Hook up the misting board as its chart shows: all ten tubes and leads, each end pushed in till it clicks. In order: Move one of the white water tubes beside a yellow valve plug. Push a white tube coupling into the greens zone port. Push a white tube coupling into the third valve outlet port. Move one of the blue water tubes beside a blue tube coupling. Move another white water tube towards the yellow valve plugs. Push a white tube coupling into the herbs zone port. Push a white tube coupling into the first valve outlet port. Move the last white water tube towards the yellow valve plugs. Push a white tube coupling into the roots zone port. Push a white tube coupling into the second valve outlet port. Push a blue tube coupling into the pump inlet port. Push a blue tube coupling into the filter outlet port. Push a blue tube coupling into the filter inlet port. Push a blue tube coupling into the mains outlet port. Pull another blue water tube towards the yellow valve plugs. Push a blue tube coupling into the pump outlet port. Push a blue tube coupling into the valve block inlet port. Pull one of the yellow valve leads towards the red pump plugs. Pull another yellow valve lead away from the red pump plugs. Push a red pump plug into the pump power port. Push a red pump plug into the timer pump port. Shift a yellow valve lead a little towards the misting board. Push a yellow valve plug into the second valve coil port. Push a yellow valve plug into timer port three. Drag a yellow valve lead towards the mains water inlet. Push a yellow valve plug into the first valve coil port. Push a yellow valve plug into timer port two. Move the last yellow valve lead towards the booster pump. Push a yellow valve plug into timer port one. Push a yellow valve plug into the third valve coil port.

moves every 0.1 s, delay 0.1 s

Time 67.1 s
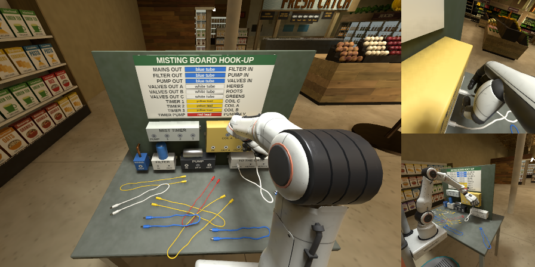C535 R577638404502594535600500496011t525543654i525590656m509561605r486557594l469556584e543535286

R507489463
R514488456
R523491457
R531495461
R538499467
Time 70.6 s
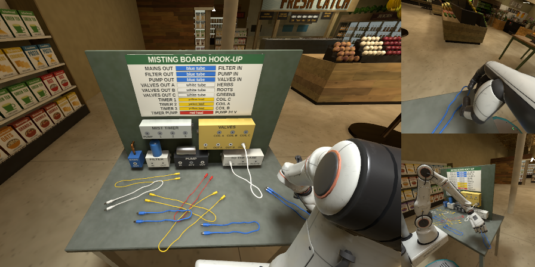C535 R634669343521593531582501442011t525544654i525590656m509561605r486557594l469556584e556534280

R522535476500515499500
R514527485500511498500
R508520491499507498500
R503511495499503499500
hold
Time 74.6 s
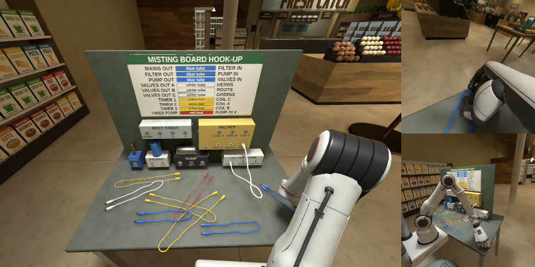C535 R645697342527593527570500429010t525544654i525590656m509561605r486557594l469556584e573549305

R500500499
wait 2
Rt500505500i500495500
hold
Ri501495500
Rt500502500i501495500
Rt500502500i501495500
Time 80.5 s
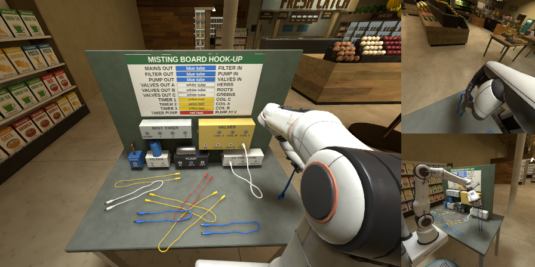C535 R609619366525593527572501431000t524556655i526574658m509564588r485562578l468560571e545532270

R451497493496480511500t502514493i503486491l501500501
R446497492495478512500t503517491i504483489
R444497492494476512500t503519489i504481487
R443497493494475512500t503521488i504479486
R444497493495475512500t503523486i505477484
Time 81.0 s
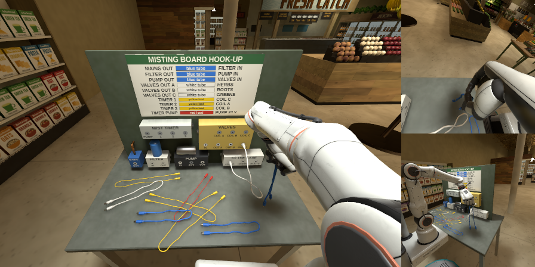C535 R580618362499597523592510463000t525556655i527574658m509564589r486562579l468560572e543531253

R444498493496474511500t503524485i505477483
R443498493496473510500
R443498494495473510500
R443498495495473510500
R443499495495472509500
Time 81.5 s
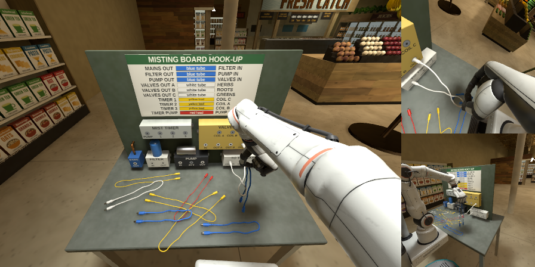C535 R548618357475597507597524509000t525556655i526574658m509564589r486562579l468560572e546533244

R443499495495472509500
R443499496496472509500
R443498496496472509500
R442498495495472508500
R442499495495473508500
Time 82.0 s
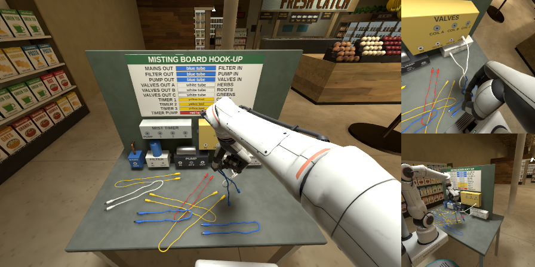C535 R517617353466592482576538552000t525556655i526574658m509564589r486562579l468560572e548532247

R441499496496473508500
R441499496497472508500
R440499495497472508500
R439499494497473508500
R440499494497473508500
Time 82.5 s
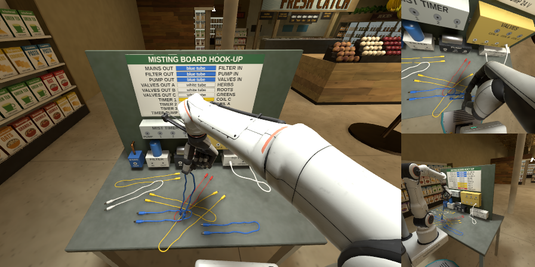C535 R485617349474587458536549579000t525556655i526574658m509564589r486562579l468560572e544531260

R439499494498473509500
R439500494498474509500
R438499493499474510500
R438499493500475510500
R439499493501476511500
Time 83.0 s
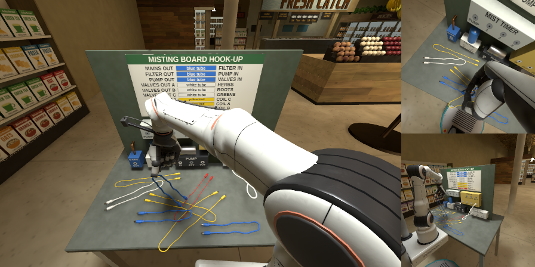C535 R452616344489583445487554583000t525556655i526574658m509564589r486562579l468560572e531533274

R440500493501476511500
R440499492502476512500
R439499492503477512500
R439499492503478513500
R440500491504478513500
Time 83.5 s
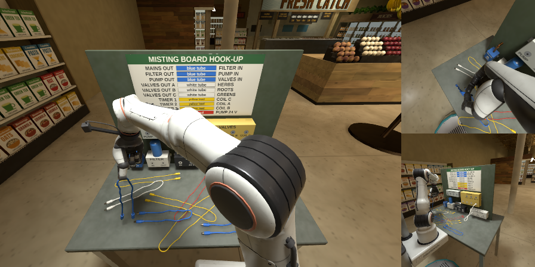C535 R420616340501583445442546568000t525556655i526574658m509564589r486562579l468560572e515540286

R440500491505478514500
R440500491506478515500
R440500491506478516500
R443501490507479517500
R445503491507480518500
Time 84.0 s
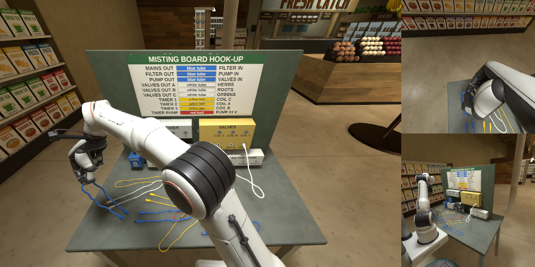C535 R387617335504589455410523537000t525556655i526574658m509564589r486562579l468560572e498552294

R451505492507483516500
R460508493506486513500
R489514494503492510500
R522521495
R542524495
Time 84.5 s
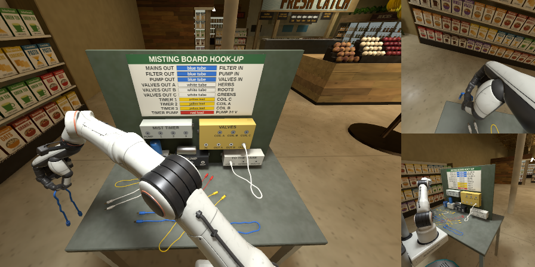C535 R370623331496593464401501512000t526556655i526574658m509564589r486562579l468560572e494557295

R545525494
R551527493t502522487i505478485
R559526492t503524485i506477483
R562525491t502522487i505478485
R560526490t503524485i506477483
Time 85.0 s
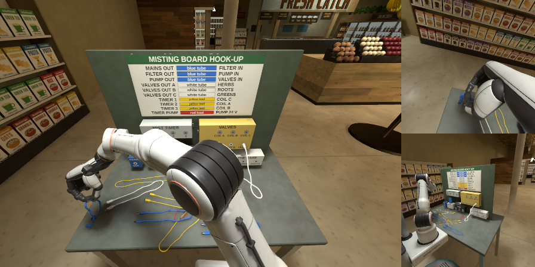C535 R397636328493593464401498514000t526556655i526574658m509564589r486562579l468560572e511543288

R557531491
R552535492
R547539493
R542541493
R535542494499499498500
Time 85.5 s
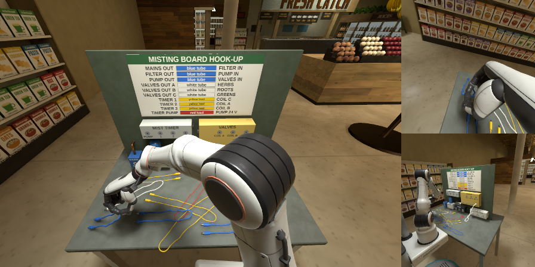C535 R425655324493593464401498515000t526556655i526574658m509564589r486562579l468560572e520538286

R530544495t502523486i505478484
R524543497t501519489i504481487m500501499r500500499l500500499
R520542497t501517491i504483489
R515541497t501519489i504481487
R512538498t502521488i505479486m500499500l501500501
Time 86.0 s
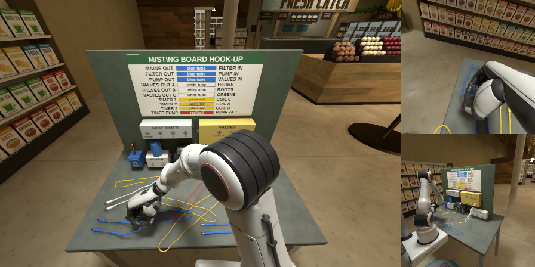C535 R439679322495593463401500514000t526556655i526574658m509565588r486562578l468560571e516544296

R508533499t502523486i505477484m500499501r499500500
R505527499t503524485i506476483
R503520499
R502515499
R501508499t502523486i505478484
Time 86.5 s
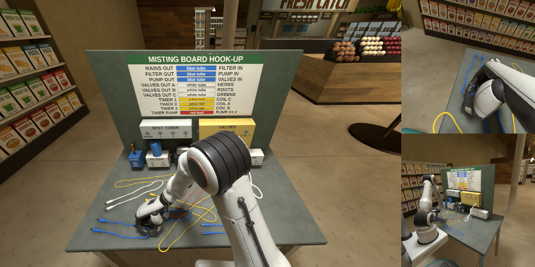C535 R441695322495593463401500513000t526556655i526574658m509564589r485561579l468560572e511550303

Rt501519489i504481487m500501499l501500499
Rt501515492i503485490m500501498r500501498l500501498
Rt500512494i502488492r500501499l500501499
Rm499500500l501500500
Rm500499501r500500501l501499501
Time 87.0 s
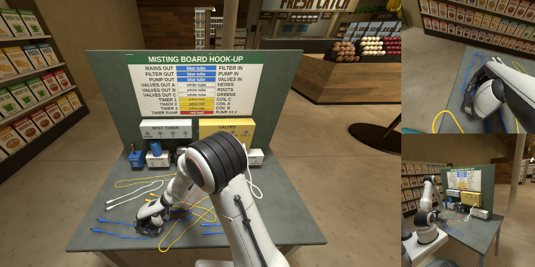C535 R441696322495593463401500514000t525556656i526574658m509565587r485562578l468560571e510550304

hold
Rm500500501
Rl501500501
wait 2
Rt500511494i502489493m500500502r500499501
R501499500501500500500t500503496i501499495m500500503r500497505l500500503
Rt499493498i499510498m500498509r500497510l502496507
Rt499488500i498514499m500498513r500498508l502496510
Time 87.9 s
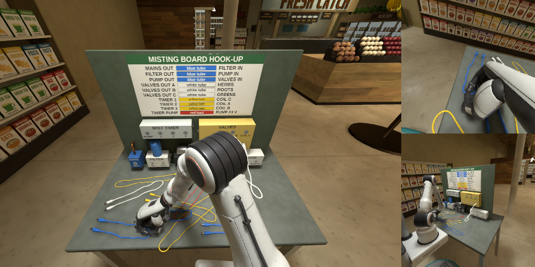C535 R441696322495593464401500514000t525555653i526577655m509563593r486559585l469558576e511550303

Rt499488501i498514501
Rt500494501i499506501m500500507r500500503l500500505
Rr500500503
Rr500500503
R501498500r500499502
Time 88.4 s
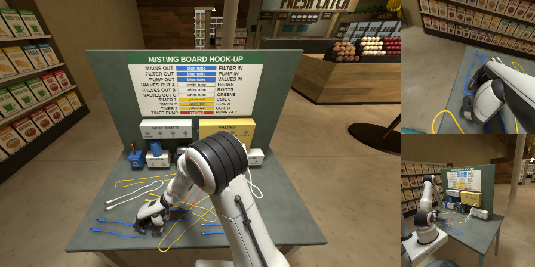C535 R441696322495593464401500514011t525543655i525590657m509562605r486558592l469556584e511550303

R501491500r500499502
R501484500499501500500
R503478504495505498500
R504476510490510496500
R505479514485514492500
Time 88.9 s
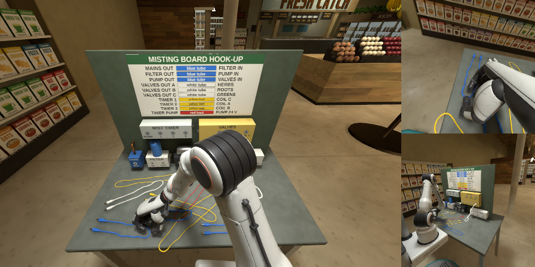C535 R442687324494590458402504521011t525543655i525590657m509562605r486557594l469556585e514547300

R505483515482515489500
R505487516482516488500
R505488516483517486500
R505489516484517485500
R506489517486517484500
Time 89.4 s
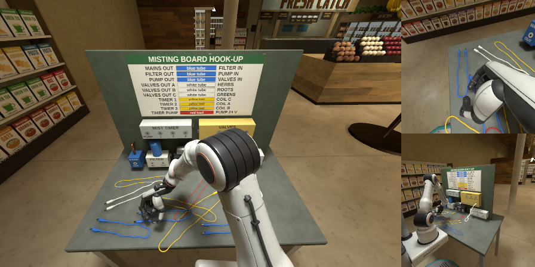C535 R445679331496573432418536544011t525544655i525590657m509562605r486557594l469556585e516548304

R506490517488517483500
R505491517489517482500
R506492517491518481500
R506492518493519481500
R506491518495519481500
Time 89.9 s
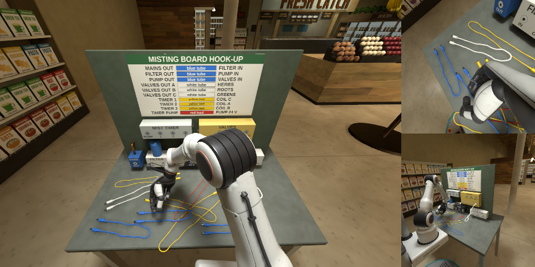C535 R448674340491560421454568557011t525544655i525590657m509562605r486557594l469556585e515550306

R506492518497519481500
R505493518498519481500
R505493517500519482500
R505494518502520482500
R505493518503520482500
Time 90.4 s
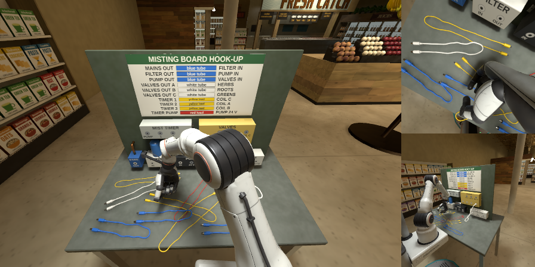C535 R450670351481563425504577563011t525544655i525590657m509562605r486557594l469556585e514550305

R505494518504520483500
R505494518506521483500
R504495517508521484500
R504495517509521484500
R504495517510520485500
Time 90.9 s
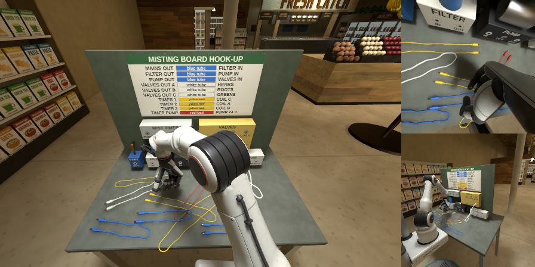C535 R452668363473578443552562559011t525544655i525590657m509562605r486557594l469556585e511550303

R504496518512520486500
R503497517513520487500
R502497517514520488500
R502497516515520489500
R502498516517519489500
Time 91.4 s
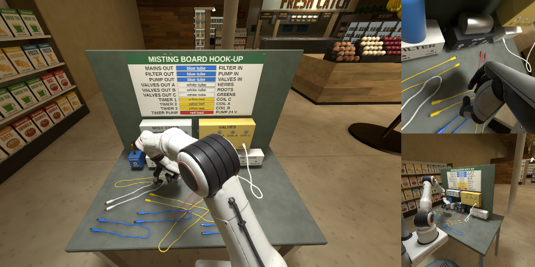C535 R454667375476594475584533543011t525544655i525590657m509562605r486557594l469556585e506552302

R502499516518519490500
R501499515519518491500
R501500515520518492500
R501501513520517493500
R501502511519514494500
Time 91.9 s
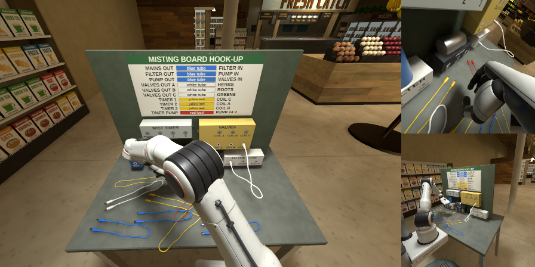C535 R456667386489598516598508517011t525544655i525590657m509562605r486557594l469556585e498557302

R500501509518511495500
R501501506513508497500
R501501504509505498500
R501500503505503499500
R500499500
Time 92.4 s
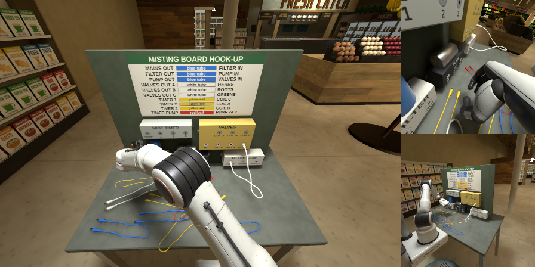C535 R456668391498593538600500504011t525544655i525590657m509562605r486557594l469556585e493561302

hold
hold
B500501500
B496509500
B490523500
B484536500
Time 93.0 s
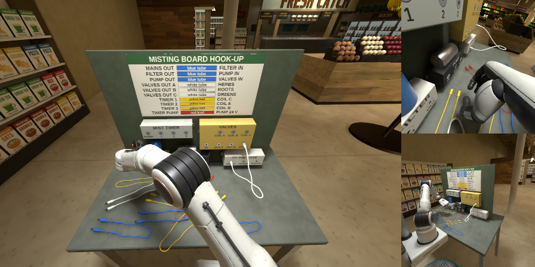C535 R455668391497593537600501504011t525544655i525590657m509562605r486557594l469556585e492561302

B481541500
B483537500
B488526500
hold
hold
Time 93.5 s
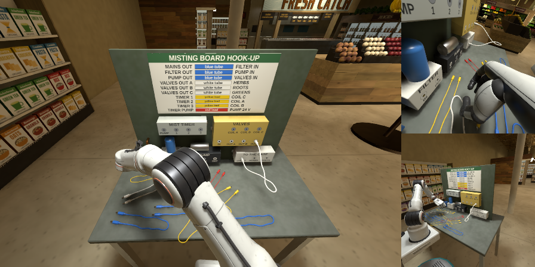C535 R457668392498593538600500504011t525544655i525590657m509562605r486557594l469556585e494561303

hold
hold
hold
hold
hold
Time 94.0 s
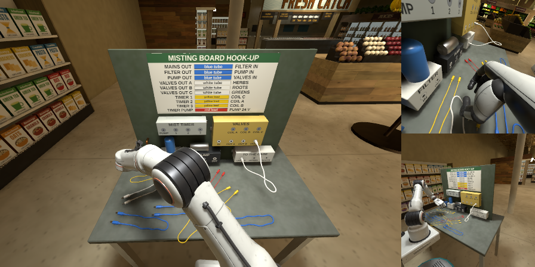C535 R456668391498593538600500504011t525544655i525590657m509562605r486557594l469556585e493561302

hold
R501500499
R501503499
R502510499
R502516499
R502522499
R501524499
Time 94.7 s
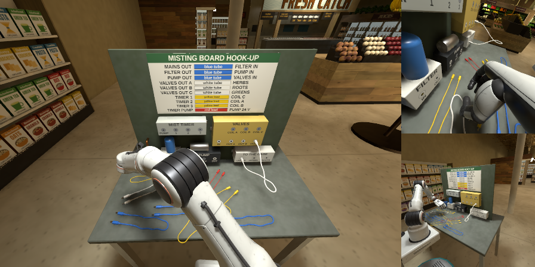C535 R456673391498593538600500504011t525544655i525590657m509562605r486557594l469556585e491564304

R502522499
R501516499
R501509498
hold
hold
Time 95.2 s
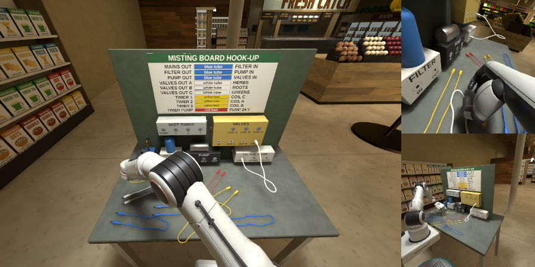C535 R456683391498593538600500504011t525544655i525590657m509562605r486557594l469556585e489567306

hold
R507507508
R514514517
R517518520
R514516518
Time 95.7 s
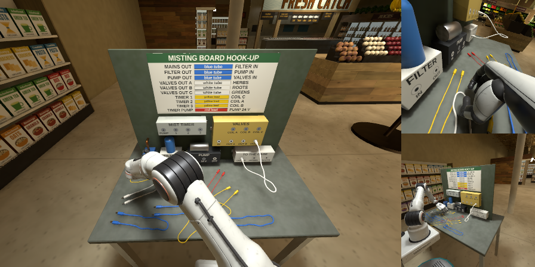C535 R460688397498593537600500504011t525544655i525590657m509562605r486557594l469556585e490571310

R510515510
R504513503
R501510499
R500507499
hold
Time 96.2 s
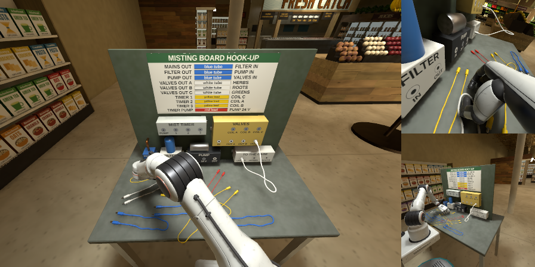C535 R463695400498593538600500504011t525544655i525590657m509562605r486557594l469556585e489575313

R501500499500501500500
hold
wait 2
R501500499
R501501499
R501502499
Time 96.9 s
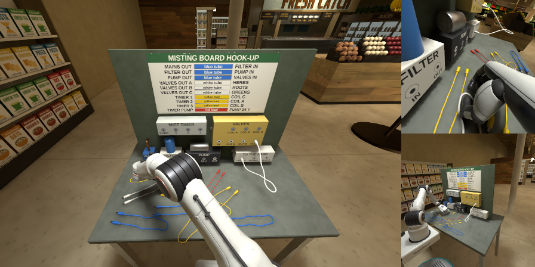C535 R463696400498593538600500503011t525544655i525590657m509562605r486557594l469556585e489576313

R500502499
R500501499
R501499499
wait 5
Rt500504500i501495500
hold
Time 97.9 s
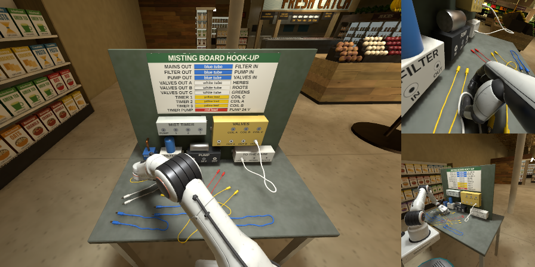C535 R463696400498593538600500503009t525545655i525588657m509562605r486557594l469556585e489576313

Rt500504500i501495500
R500500499t499503500i500495500
Ri500495500
R501500499t499503500i500495500
Rt500503500i501495500
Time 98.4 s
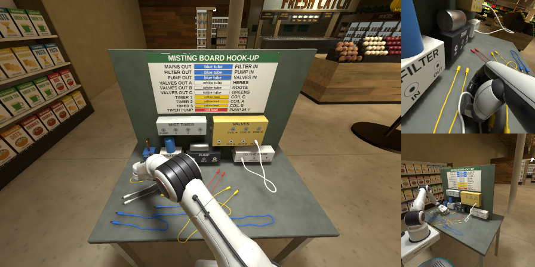C535 R462697400498593538600500503000t524550654i526580657m509562605r486557594l469556585e489576313

Rt500504500i501495500
Rt500504500i501495500
Ri500495499
Rt500504500i501495499
Rt499500500i500499499
Rt500503499i500497498m499500499r500500499l501500499
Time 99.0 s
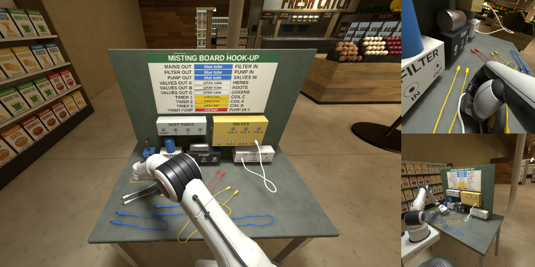C535 R462696400498593538600500503000t525553655i527575657m509562605r486557594l469556585e489576313

Rt500505498i500494497m500500495r500500496l501501496
Ri501494497
Rm500500495r500500496l501501496
Rm500500496r500500496l501501497
Rm500500496r500501496l501501497
Rm500500496r500501496l500501497
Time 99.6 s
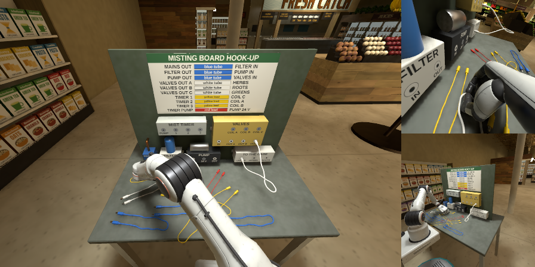C535 R462696400498593538600500503000t525553655i526574657m509562597r486557587l470557579e489576313

R501498499t501509496i502491495m500500496r500501496l500500497
R501497499t502516492i503484490m500501497l500500498
R501494500t503521488i504479486m500501497r499501498l500501498
R501487500t502517491i503483489m500501497r499501497l500501497
R501477499t501513494i502488493m500501496r500501497
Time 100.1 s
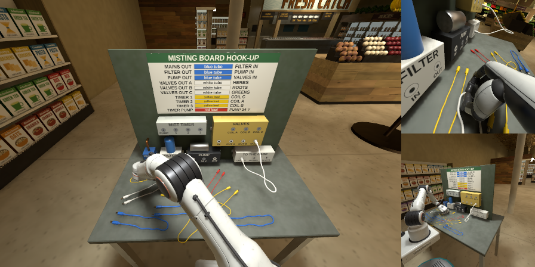C535 R463695400498593538600500503000t525554655i527573657m509563592r486559582l469559574e489574312

R500465496t501512494i502489493r500502497l500501498
R498457495t499514493i499487492
R498454494500500500500t498517491i496486491r499502499
R497454495t501519489i502482488
R496455494t502522488i504480487
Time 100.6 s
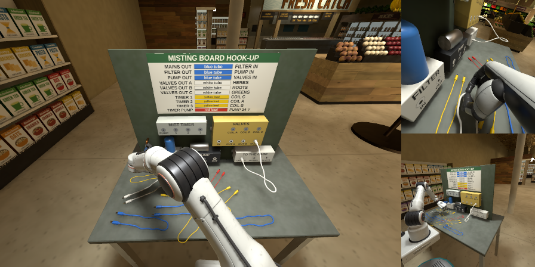C535 R462675398498593538600501504000t525554655i527573657m509564588r485561579l469560572e495563306

R494456494t503524487i504478485m500500501
R493456494t503525486i505477484
R493456494
R493456494
R492456493
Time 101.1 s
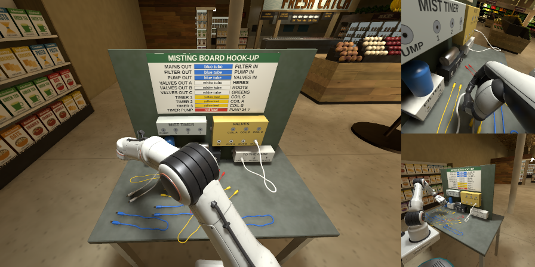C535 R458651395498593538600501504000t525554656i527573657m509564589r485561579l469560572e498555300

R489458490
R486459487
R484459486
R485460487
R485460487
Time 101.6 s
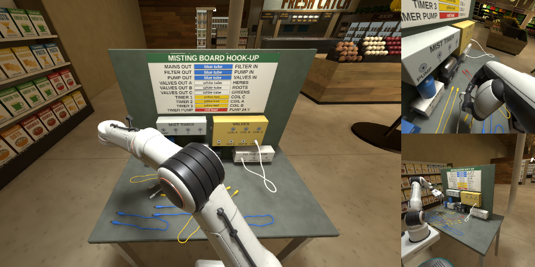C535 R451628389498593538600501504000t525554656i527573657m509564589r485561579l469560572e499552295

R481462484
R473467478
R466471472
R462473469
R468478474
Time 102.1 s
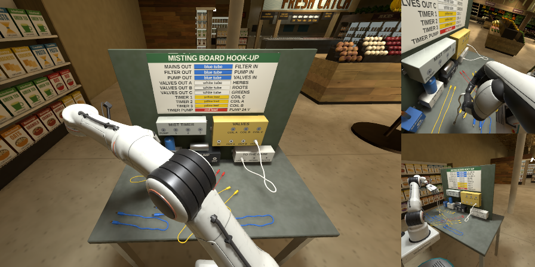C535 R437609378498593538600501504000t525554656i527573657m509564589r485561579l469560572e491556292

R484489486
R496497496
hold
Rt503522487i505479486m500500499
Rt502518490i504483489m500501498r500501498l500500499
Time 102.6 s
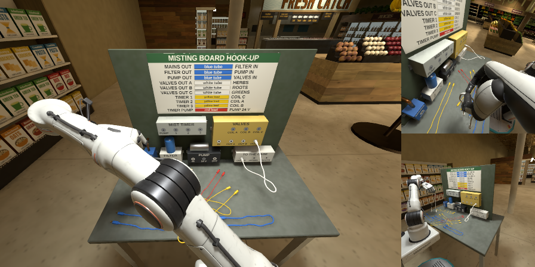C535 R431605372498593538600500503000t525554656i527573657m509564589r485561579l469560572e488559291

R508493498t502514493i503487492m500501497
R518484496500501500500t501513494i502488493m500500499r500501499
R531472493500502501500t502514493i503487492m500500501
R540465490500502502500t502516491i503485490r500500501l501500501
R547460489501503502500t502519490i504483489m500500502
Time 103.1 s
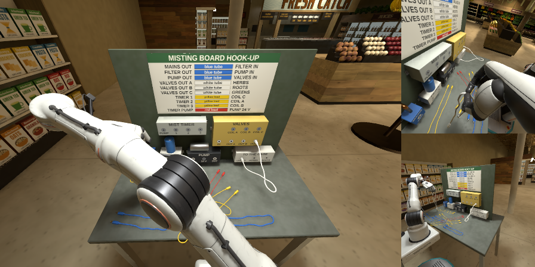C535 R440597371498592538600502502000t525554656i526574658m509565587r486562578l468560571e499549287

R549459488502504502500t502521488i504481487
R549461490501504502500t503523487i504479485
R550463491500504503500t503525485i505477483l501499500
R552464492497500504500
R554464493494495506500
